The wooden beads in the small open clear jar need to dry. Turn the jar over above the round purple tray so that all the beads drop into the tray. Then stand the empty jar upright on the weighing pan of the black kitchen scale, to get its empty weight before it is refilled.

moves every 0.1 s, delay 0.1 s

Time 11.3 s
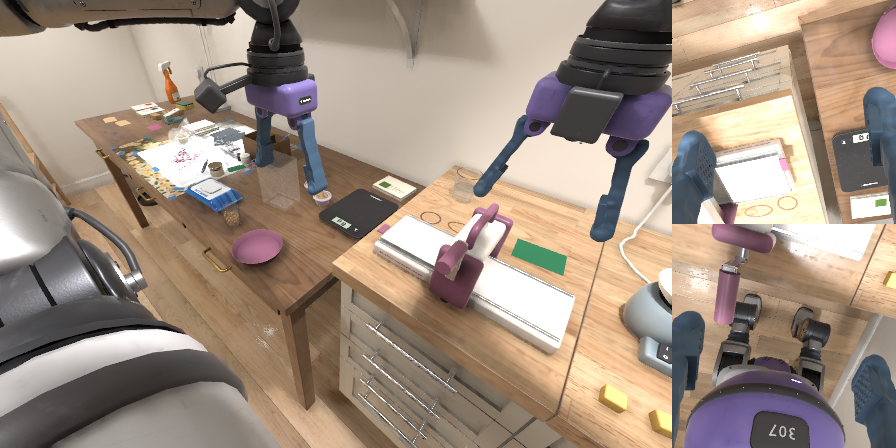C539 R555547318500600500574500433100e596505250 L484553347500600500426500567100e405501332

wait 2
L502501500499498498500
L505503500497496496500
L509505500496494494500e498501499
L513507500494491492500e497501499
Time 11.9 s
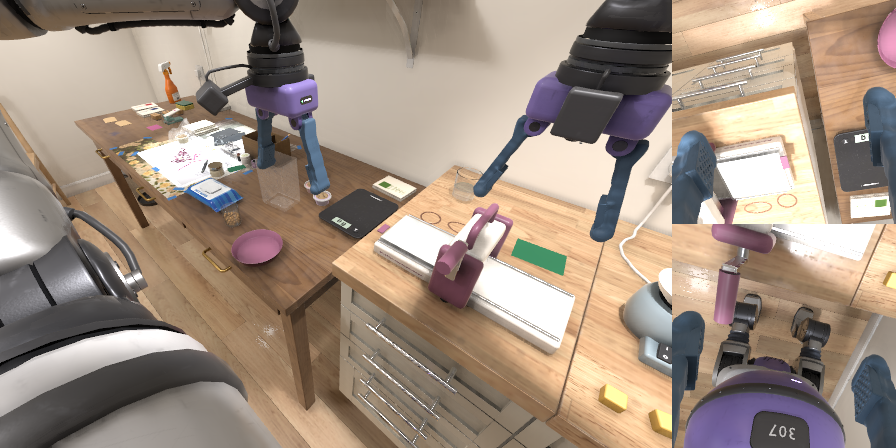C539 R555547318500600500574500433100e596505250 L486554347504600497423505564100e405502332

L516507500493488489500e496504499
L519507501491485486500e494507499
L521507504489482485500e493508500
L524506507487479483500e493509500
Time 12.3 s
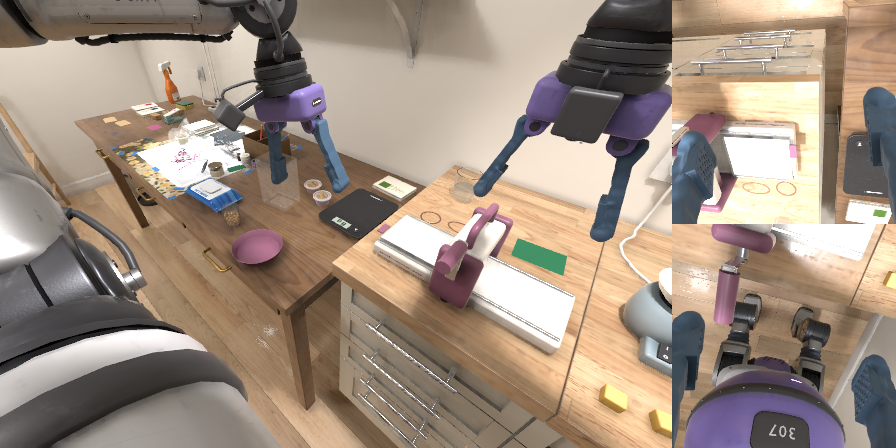C539 R555547318500600500574500433100e596505250 L493557347524596488415527545100e403504332

L526504510486476482500e492510499
L526502515484472481500e492513500
L525501522483469480500e492513500
L523501529481467480500e492513500
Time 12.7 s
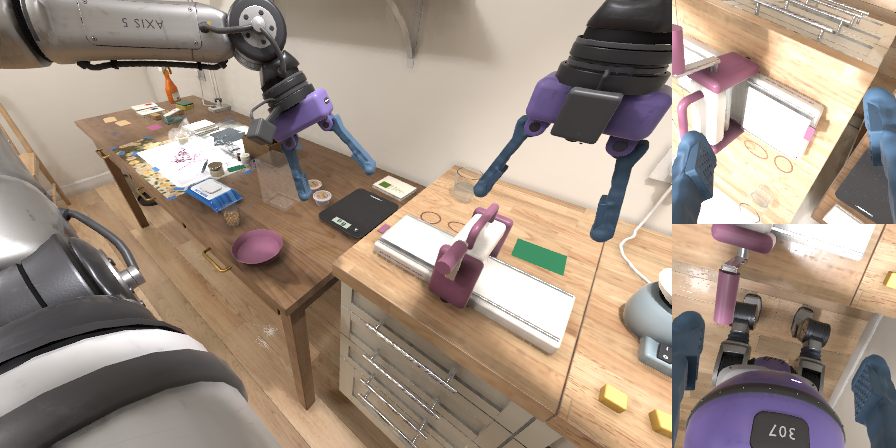C539 R555547318500600500574500432100e596505250 L505558353555582482417556501100e400509332

L519501537480465479500e493514500
L513502545479463479500e491515499
L505505551478461480500e493515500
L495510557477459480500
